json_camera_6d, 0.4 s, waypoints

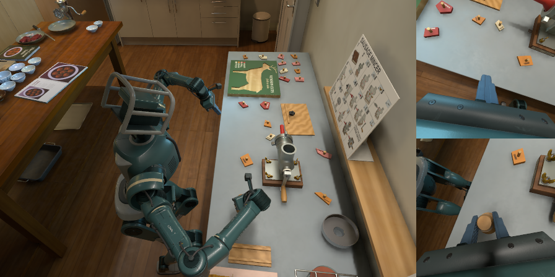R 136 252 1107, -19 19 96, 92 -31 25, 30. L 56 -142 1420, 54 58 61, 1 73 -69, 0. Base. Camera 1118, -5 -69 -73
{"right": {"position": [0.136, 0.252, 1.107], "rotation": [-0.351, -0.929, 0.116, 0.916, -0.315, 0.249], "gripper": 0.030}, "left": {"position": [0.056, -0.142, 1.420], "rotation": [0.841, -0.376, -0.389, 0.007, 0.726, -0.688], "gripper": 0.000}, "base": [0.000, 0.000, 0.000]}

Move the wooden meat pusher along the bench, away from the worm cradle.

{"right": {"position": [0.137, 0.273, 1.131], "rotation": [-0.351, -0.929, 0.115, 0.916, -0.315, 0.248], "gripper": 0.016}, "left": {"position": [0.056, -0.141, 1.421], "rotation": [0.842, -0.377, -0.387, 0.007, 0.725, -0.689], "gripper": 0.000}, "base": [0.000, 0.000, 0.000]}
